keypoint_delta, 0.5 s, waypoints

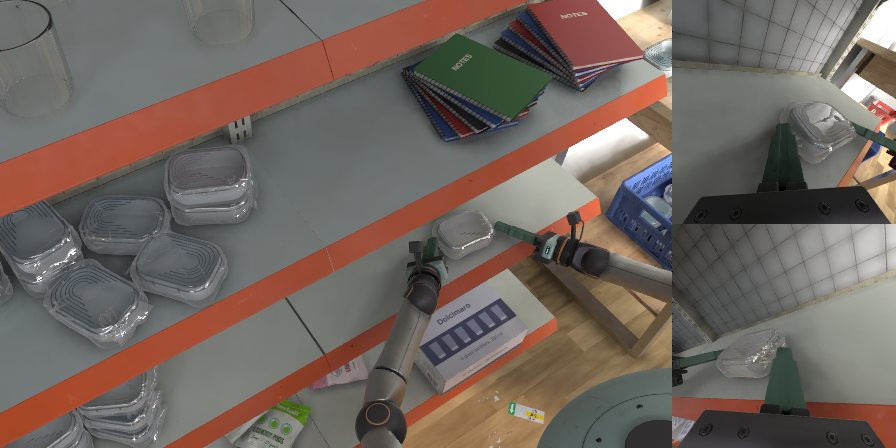R 387 1181 928, -80 17 58, 57 51 64, 0. L 224 1179 878, 24 37 90, 89 -45 -5, 0. Camera 1847, 0 78 62, 100 0 0

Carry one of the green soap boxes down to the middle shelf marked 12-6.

R498505500498502496497502496 L505501499507497499499501501
